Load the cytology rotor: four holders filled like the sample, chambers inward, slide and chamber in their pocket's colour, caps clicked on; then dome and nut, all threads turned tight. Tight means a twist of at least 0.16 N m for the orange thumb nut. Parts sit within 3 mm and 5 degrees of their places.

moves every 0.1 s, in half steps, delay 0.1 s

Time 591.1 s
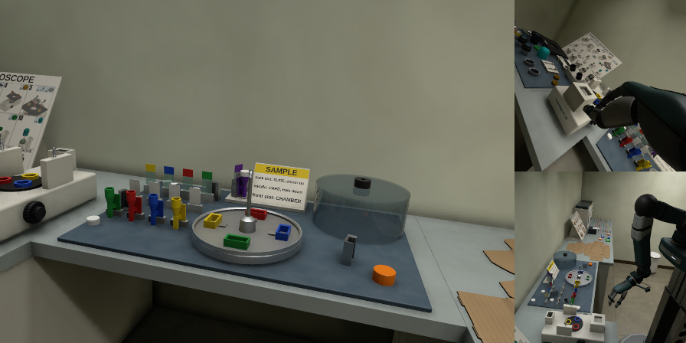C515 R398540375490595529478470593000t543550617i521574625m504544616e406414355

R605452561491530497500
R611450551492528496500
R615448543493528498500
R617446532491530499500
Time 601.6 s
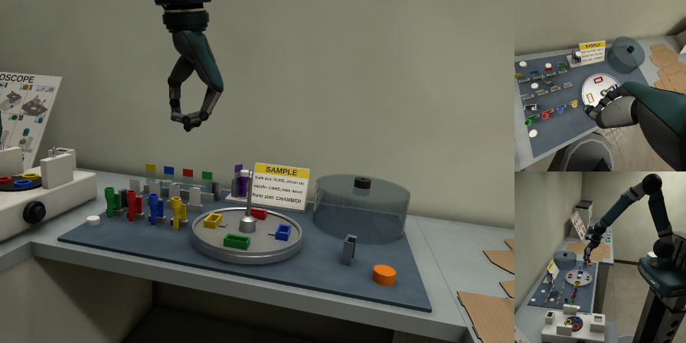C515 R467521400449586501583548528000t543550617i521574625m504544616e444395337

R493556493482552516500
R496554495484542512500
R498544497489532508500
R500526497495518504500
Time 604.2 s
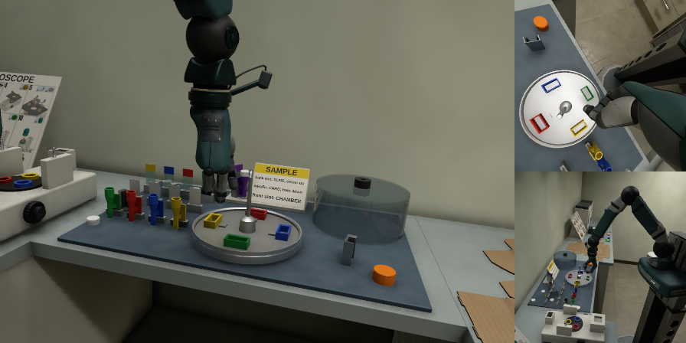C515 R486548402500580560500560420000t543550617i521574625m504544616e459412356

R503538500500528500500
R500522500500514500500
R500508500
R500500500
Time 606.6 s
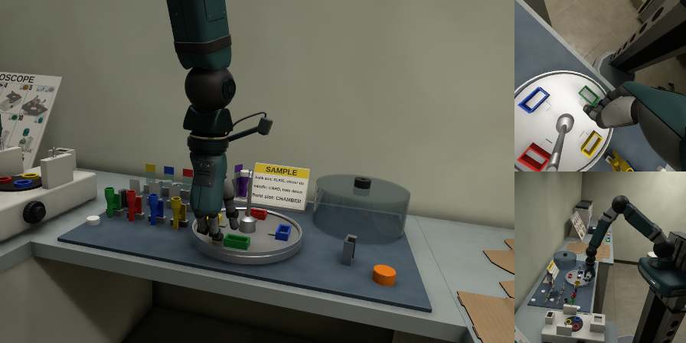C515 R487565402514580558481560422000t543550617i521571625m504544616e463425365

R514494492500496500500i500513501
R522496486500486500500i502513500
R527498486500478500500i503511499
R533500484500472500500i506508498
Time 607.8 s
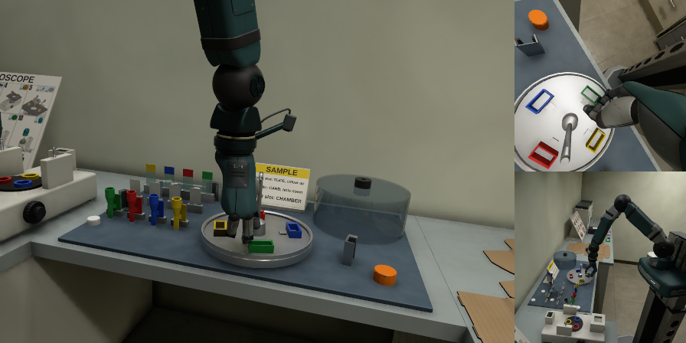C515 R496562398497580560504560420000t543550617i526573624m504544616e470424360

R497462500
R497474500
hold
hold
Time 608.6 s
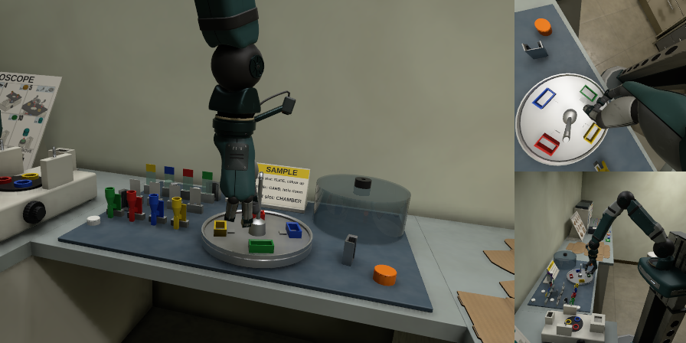C515 R495556399497580560504560420000t542550617i525569625m504544616e467419357

R502500499i497482493
Ri498482492
Rt501500500i498484490
Ri498484489
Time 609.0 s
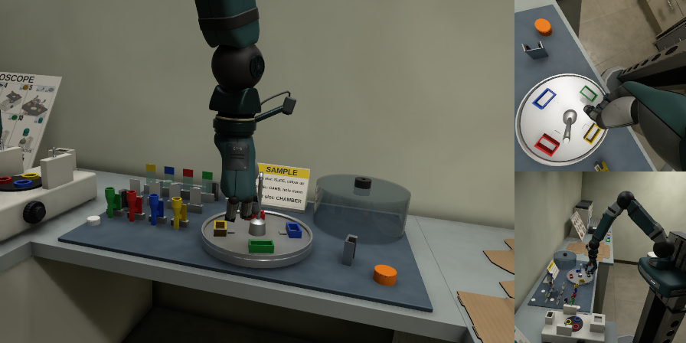C515 R495556399497580560504560420000t542550617i521547617m504544616e467419357

Ri498487489
Ri499491491
Ri499495493
Ri500498494
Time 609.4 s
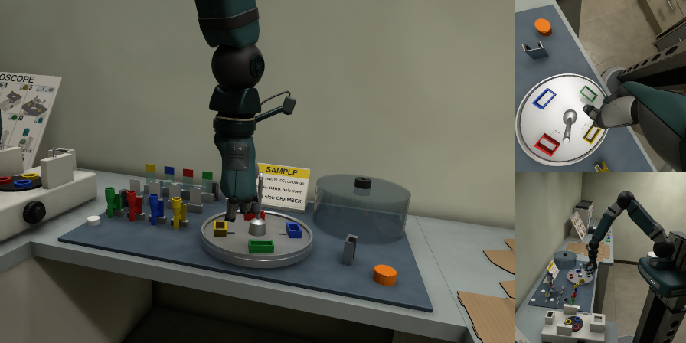C515 R495556399497580560504560420000t543550617i519532604m504544616e467419357

Ri500499494
R503500500500496500500i500499494
R516498498500482500500i500499494
R531496495500466500500i500499494
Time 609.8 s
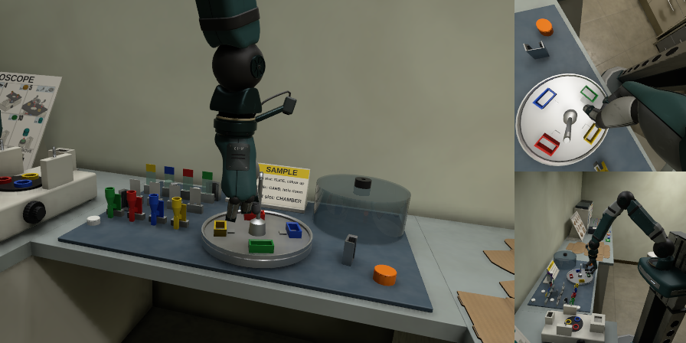C515 R496556399495580560506560420000t543550617i519530596m504544616e467419357

R540496494500452500500i500500494
R541496492500442500500i500500494
R540494494500438500500i500500494
R536494496500438500500i500500494
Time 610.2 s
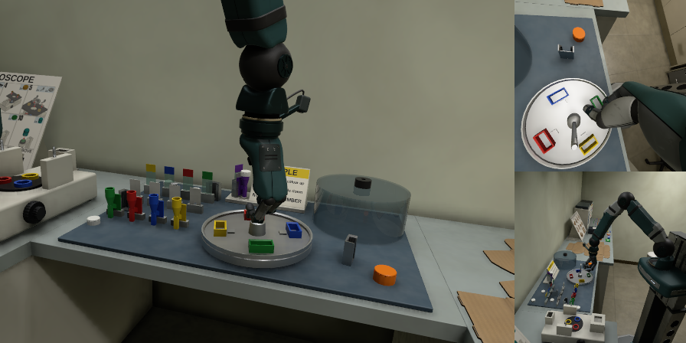C515 R503555397474580554535560428000t543550617i519530589m504544616e472420354

R534494495500438500500i500501494
R531496495500436500500i500501494
R531496495502436499500i500501494
R531496495502438499500i500501494
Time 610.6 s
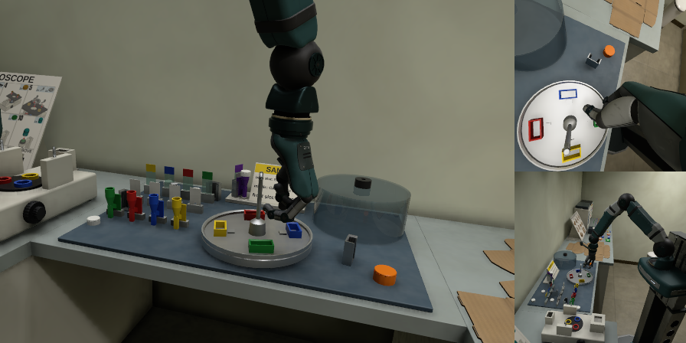C515 R510554395452580536563560451000t543550617i519531582m504544616e477422352

R531496495500438500500i500502494
R531496495500438500500i500502495
R531496495500436500500i500502495
R531496495500436500500i501502494
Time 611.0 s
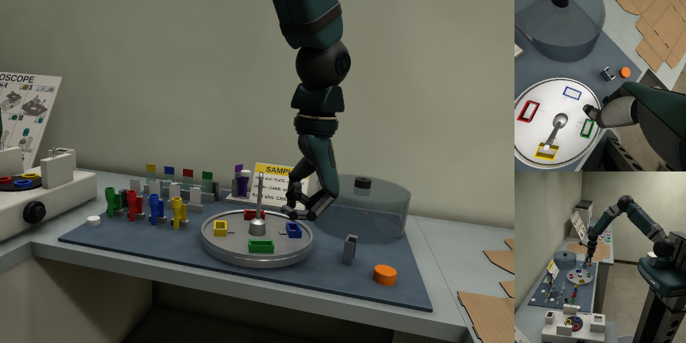C515 R515553394442580515577560480000t543550617i519533577m504544616e480425351

R529496496500438500500
R530496498502438499500t499501500i501502495
R531498495500438500500i500502495
R534496495500438500500t499502499i500502495
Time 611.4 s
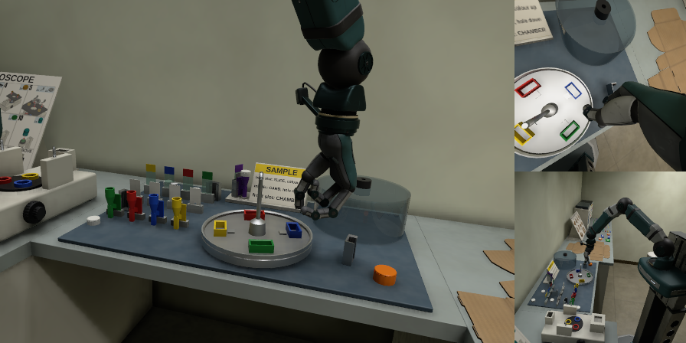C515 R522553391442580484577560522000t543550617i520535572m504544616e484429351

R535496497500436500500i501503495
R535498497500436500500i501503495
R536498496500438500500i501503496
R539500496500438500500i500503496
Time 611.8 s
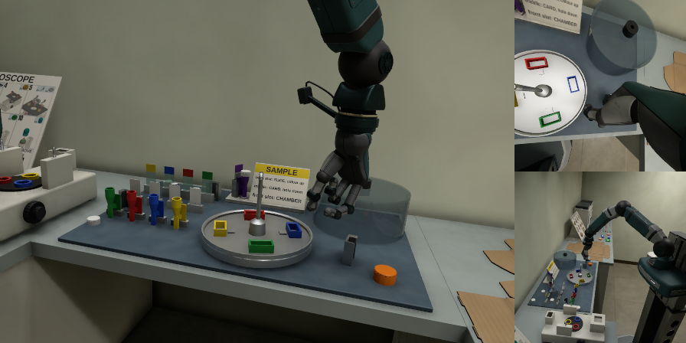C515 R530552389455580459559560554000t543552616i520539566m504544616e487434351

R541502495500440500500
R542506497500444500500
R532516497502458499500
R520522498502472499500
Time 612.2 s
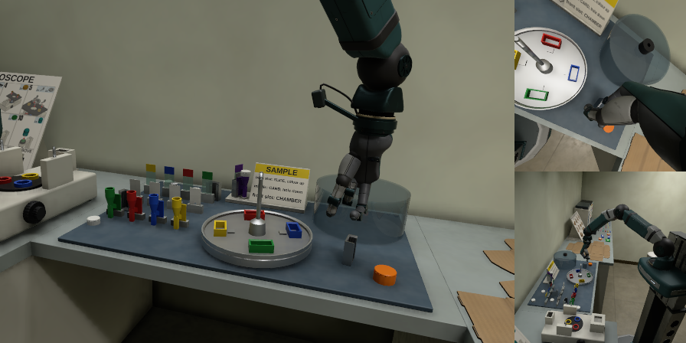C515 R540553388476580445532560573000t542552616i520542563m504544616e490440351

R509516499500486500500
hold
hold
R498500501
hold
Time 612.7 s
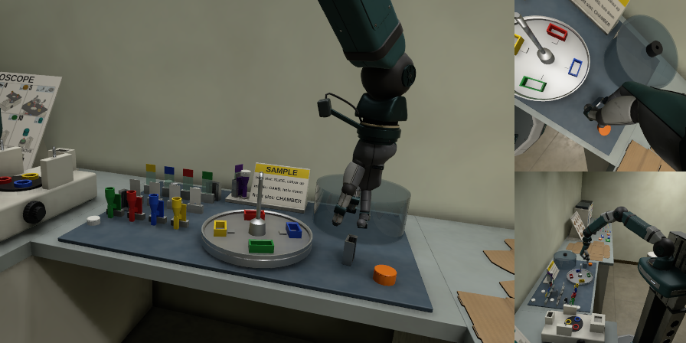C515 R542556388481580443525560576000t542552616i520542563m504544616e491444352

hold
hold
R498500501
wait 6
R501482502
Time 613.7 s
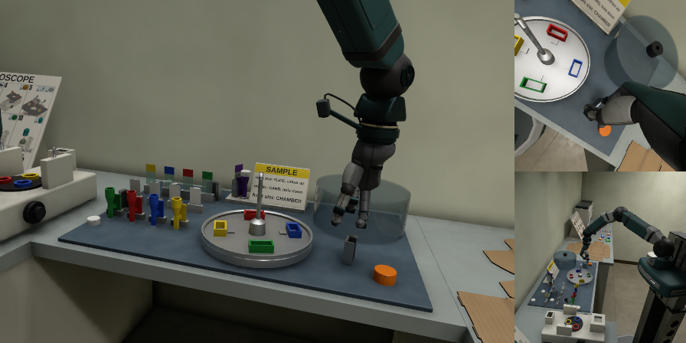C515 R541556388481580443525560576000t542552616i520542563m504544616e491444352

R501464502
R502444506
R504434512
R506430518
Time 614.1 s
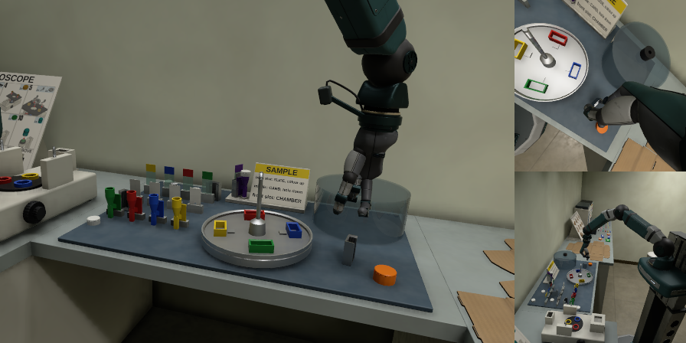C515 R542549389481580443525560576000t542552616i520542563m504544616e490440351

R506436523
R507448520
R506464515
R503482508
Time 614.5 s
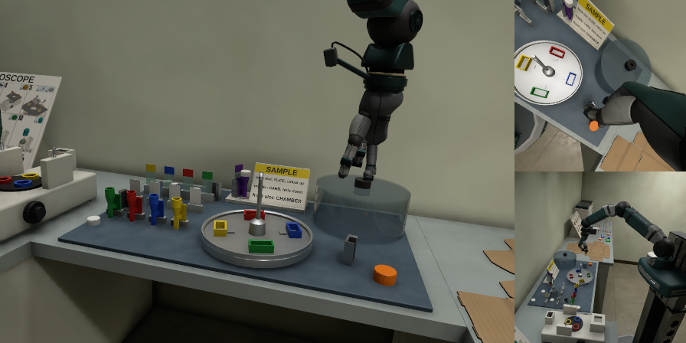C515 R543536393481580443525560576000t542552616i520542563m504544616e487435351

R500494503
hold
R500500500
hold
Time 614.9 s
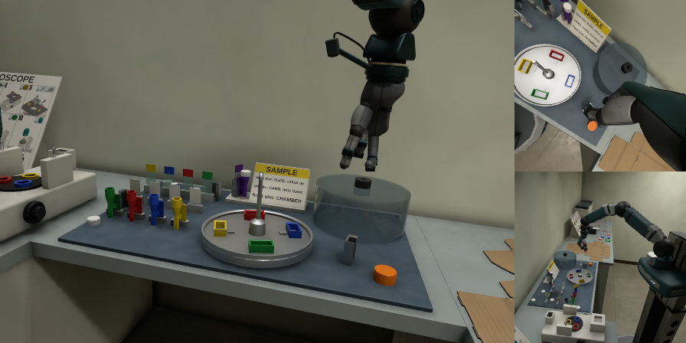C515 R544533394481580443525560576000t542552616i520542563m504544616e487435351

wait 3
R500504500
R500516500e500516500
R500534500e500532500
R500548500e501544502
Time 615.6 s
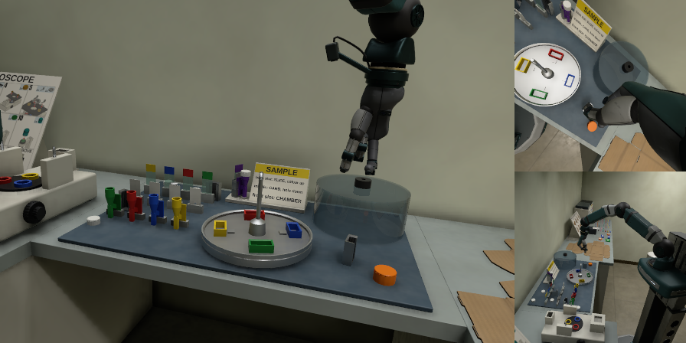C515 R544536394481580443525560576000t542552616i520542563m504544616e487436351

R500546500e501542502
R500540500e500538500
R500536500e499536498
R500536500e499538498
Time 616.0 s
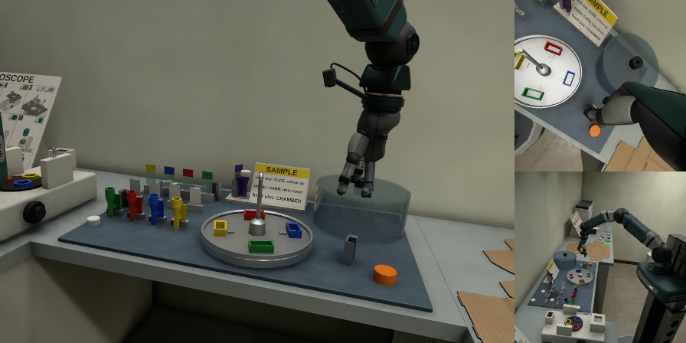C515 R544545394481580443525560576000t542552616i520542563m504544616e488445352

R500536500e499538498
R500528500e496532498
Re496518498
hold
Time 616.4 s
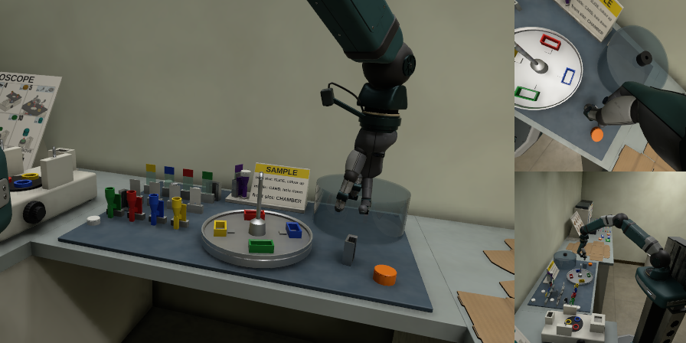C515 R544552394481580443525560576000t542552616i520542563m504544616e487453351

hold
hold
hold
R499516496t500499500
R500532493500502500500
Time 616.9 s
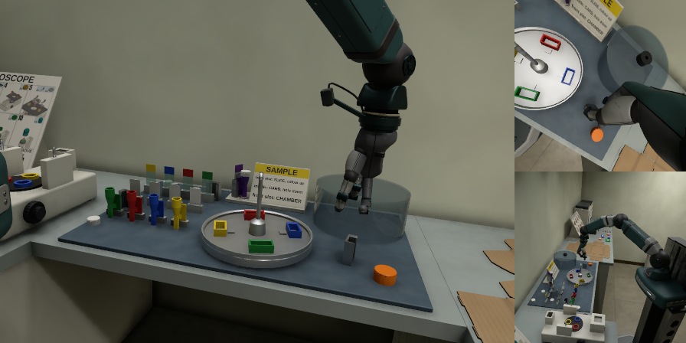C515 R544552394481580443525560576000t542552616i520542563m504544616e487454351

R501544492
R501546492
R501544492
R501540494
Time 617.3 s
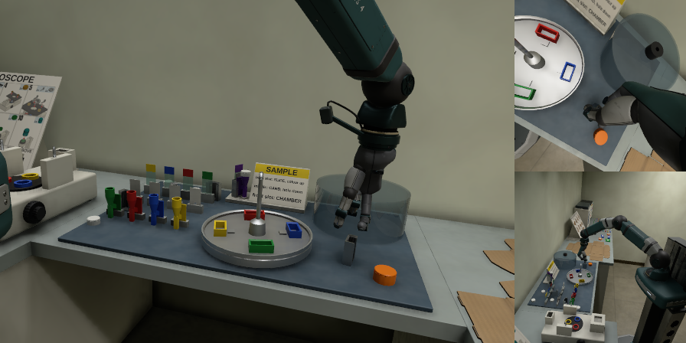C515 R544560392480580443526560575000t542551616i520542563m504544616e489457352

R498532497
R496522501
R497510502
R498504501500502500500
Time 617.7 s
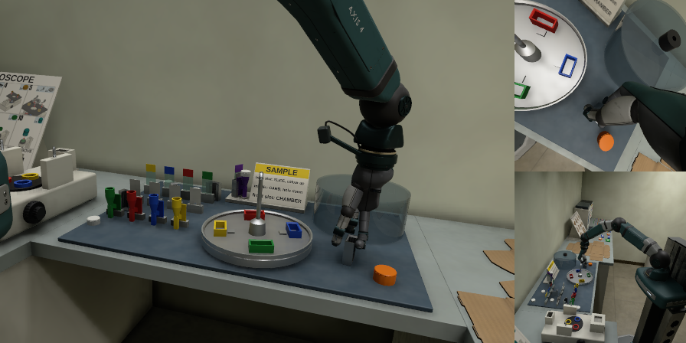C515 R543567392480580443526560575000t542551616i520542563m504544616e490461352

Ri501501501
hold
Rt491503500
hold
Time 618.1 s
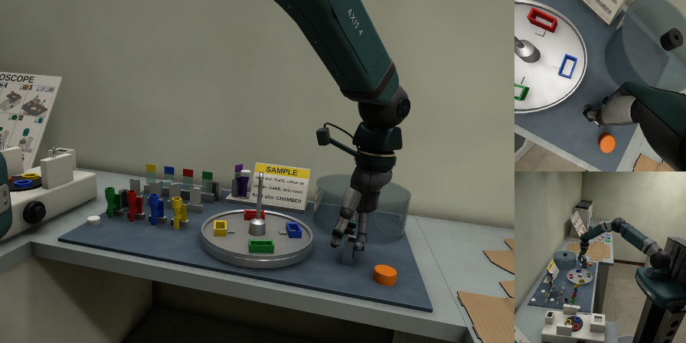C515 R543568392480580443526560575000t542551616i521542564m504544616e490461353

Rt492503500
Rt494502499i499499499
Rt494500500
Rt494498501
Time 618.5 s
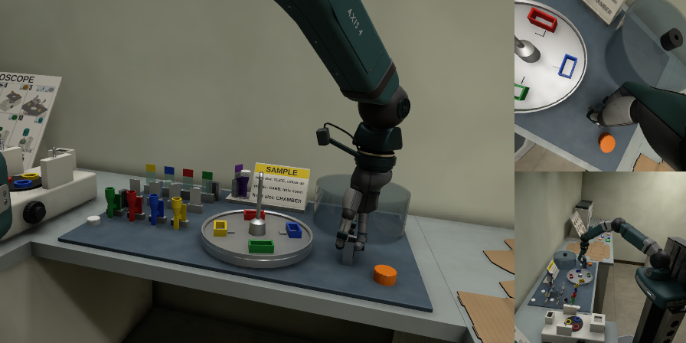C515 R543568392480580443526560575000t534554617i521542564m504544616e490461353

Rt494497502
Rt494496501
Rt495495502m501499499
hold
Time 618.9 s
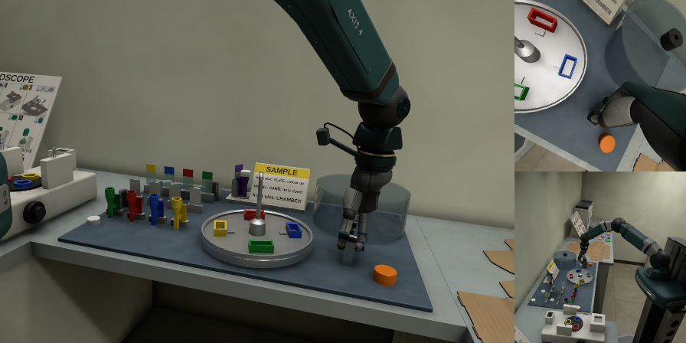C515 R543568392480580443526560575000t531552617i520542563m504545617e490461353

hold
hold
hold
R500480500
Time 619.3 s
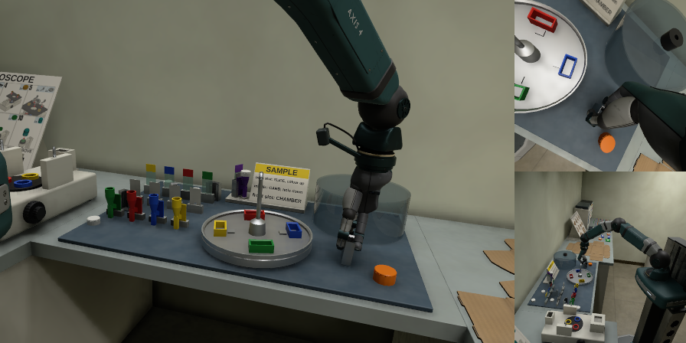C515 R543568392480580443526560575000t532549618i520542563m505544616e490461353

R499458498
R497430500
R496410501500498500500
R491396504500496500500
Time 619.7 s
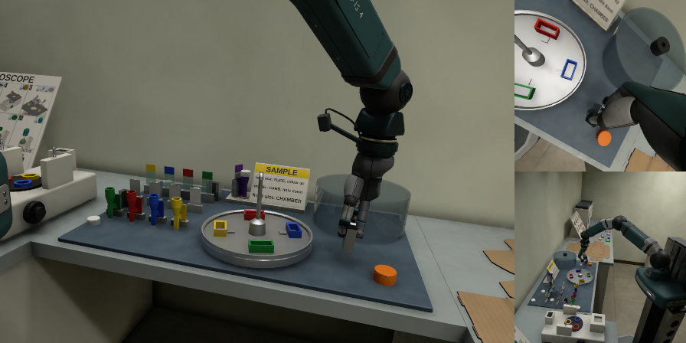C515 R543559392480580443527560575000t532548618i520542563m505544616e488456351

R484392504500492500500
R469394508500484500500
R448406513498478501500
R421440520498476501500
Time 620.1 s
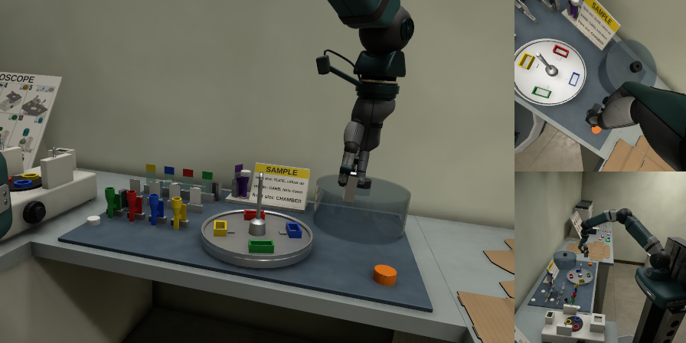C515 R540537393484580442522560577000t532548618i520542563m505544616e482443348

R400474525498474501500
R389494528498470501500
R388500529500470500500
R388504529500472500500
